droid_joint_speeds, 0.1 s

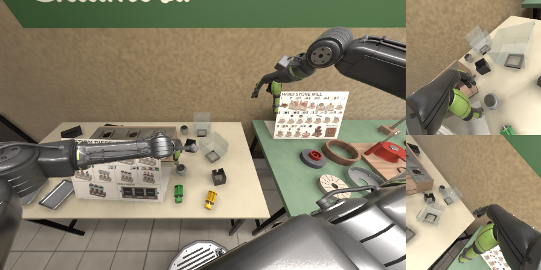R joints 5 105 11 111 94 -65 26, 431 -413 405, 0 0 -100, 100 0 0, 96, tips 15 -12 123, 23 106 124, 6 106 125, -10 40 67, -22 39 60. L joints 89 11 -110 95 47 -59 81, 494 -62 154, 0 1 -100, -93 36 0, 59, tips 15 -10 125, 24 -84 125, 6 -84 126, -10 -40 66, -21 -39 60. Torso joints 467. Base. Head -21 45. Camera 99 -33 678, 66 -26 -71, -37 -93 0

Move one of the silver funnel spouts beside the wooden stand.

[0.01, 0.00, 0.00, 0.00, 0.00, -0.01, 0.00, 0.00, 0.000, 0.000, 0.000, 0.000, 0.000, 0.000, 0.000, 0.000, 0.000, 0.000, 0.000, 0.000, 0.000, 0.000, 0.000, -0.20, -0.05, -0.11, -0.15, -0.22, 0.14, 0.05, 0.38, 0.000, 0.000, 0.000, 0.000, 0.000, 0.000, 0.000, 0.000, 0.000, 0.000, 0.000, 0.000, 0.000, 0.000, 0.000, -0.002, 0.000, 0.000, 0.00, 0.00, 0.00]
